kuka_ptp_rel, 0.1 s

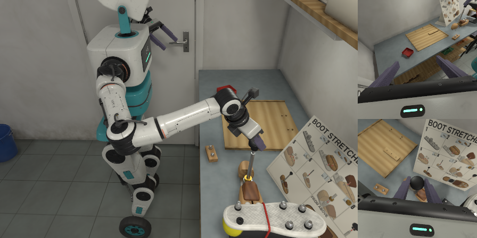R joints 74 69 -62 91 -89 70 -11, 579 -374 241, 48 28 -83, 51 -86 0, 46. L joints -40 27 108 144 -56 101 -20, 203 378 321, 74 -32 -59, -41 -91 -2, 128. Torso joints 391. Base. Camera 376 -1037 843, -8 79 -60, 100 7 -4

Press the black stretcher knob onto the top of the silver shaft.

R: PTP_REL {A1 -0.22, A2 0.12, A3 -0.04, A4 0.16, A5 -0.02, A6 -0.26, A7 0.01}
R: GRIP(36.0)
